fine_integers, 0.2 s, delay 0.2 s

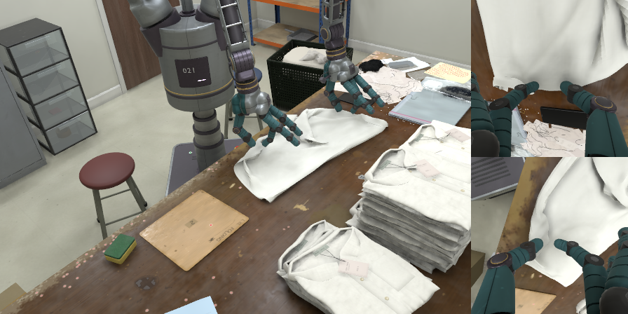R 544 269 836, 6 10 -99, 28 95 11, 26, tips 0 -30 230, 37 159 211, 0 24 232, -37 160 210. L 294 674 802, 19 17 -97, -75 -62 -25, 52, tips 0 41 232, 37 -164 206, 0 -39 234, -37 -164 207. Camera 1999 247 1851, -80 -4 -60, 2 99 -10
54369,26852,83564,4431,30594,1679,2561,0,-3037,23037,3685,15852,21118,0,2354,23210,-3685,15954,21047,29366,67381,80203,-26279,12352,-1529,5180,0,4138,23184,3685,-16441,20643,0,-3872,23438,-3685,-16424,20667

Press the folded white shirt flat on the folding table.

53184,26866,82521,1747,31136,399,3759,0,-3364,23153,3685,16363,20636,0,3161,23501,-3685,16358,20732,29379,67376,80085,-26249,12337,-1555,5380,0,4401,23270,3685,-16464,20671,0,-3867,23443,-3685,-16361,20682
